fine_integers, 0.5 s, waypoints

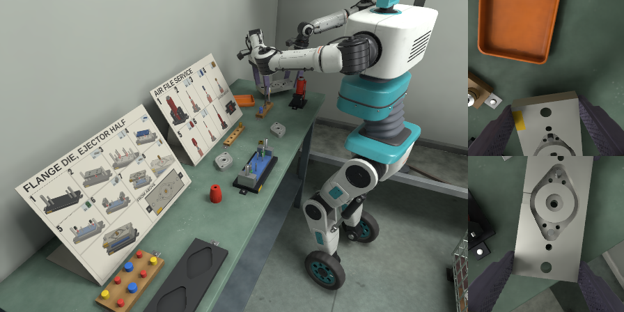R 497 -134 50, 7 18 -98, 93 -38 0, 84. L 558 22 49, -8 -18 -98, 93 -37 0, 84. Base. Camera -339 1179 706, 55 -58 -59, -73 -68 -1
49697,-13372,4961,-25070,-16835,-2421,8412,55840,2162,4907,25019,16957,-2548,8396,0,0,0

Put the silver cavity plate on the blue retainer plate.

49101,-9816,12961,-25148,-16814,-2441,7411,55244,5718,12907,25013,16915,-2569,7390,-37,2,5
